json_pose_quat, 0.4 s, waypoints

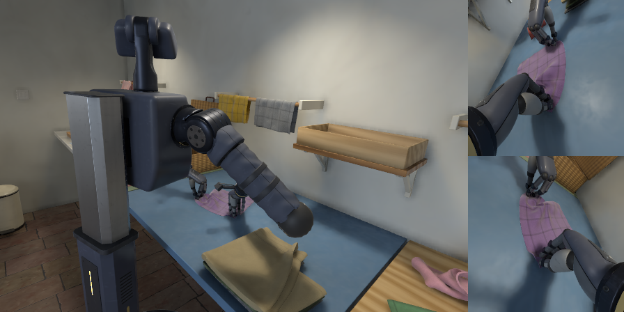R 373 -135 17, 3 3 -100, 70 72 4, 0, tips 14 38 126, 21 53 126, 3 52 127, -12 47 122, -28 49 110. L 404 86 17, 2 -4 -100, -33 94 -5, 0, tips 14 -39 126, 21 -47 125, 4 -47 125, -13 -47 122, -28 -49 110. Base. Camera -486 -649 556, 82 50 -27, 53 -84 5
{"right": {"position": [0.373, -0.135, 0.017], "rotation": [0.008, 0.376, 0.926, 0.019], "gripper": 0.000, "thumb": [0.014, 0.038, 0.126], "index": [0.021, 0.053, 0.126], "middle": [0.003, 0.052, 0.127], "ring": [-0.012, 0.047, 0.122], "little": [-0.028, 0.049, 0.110]}, "left": {"position": [0.404, 0.086, 0.017], "rotation": [0.006, -0.166, 0.986, -0.022], "gripper": 0.000, "thumb": [0.014, -0.039, 0.126], "index": [0.021, -0.047, 0.125], "middle": [0.004, -0.047, 0.125], "ring": [-0.013, -0.047, 0.122], "little": [-0.028, -0.049, 0.110]}, "base": [0.000, 0.000, 0.000]}

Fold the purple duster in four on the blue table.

{"right": {"position": [0.373, -0.136, 0.013], "rotation": [0.006, 0.377, 0.926, 0.018], "thumb": [0.019, 0.078, 0.107], "index": [0.019, 0.032, 0.117], "middle": [0.005, 0.041, 0.120], "little": [-0.028, 0.050, 0.110]}, "left": {"position": [0.405, 0.085, 0.013], "rotation": [0.005, -0.166, 0.986, -0.023], "thumb": [0.019, -0.079, 0.107], "index": [0.019, -0.029, 0.116], "middle": [0.005, -0.038, 0.120], "ring": [-0.013, -0.048, 0.122]}, "base": [0.000, 0.000, -0.001]}
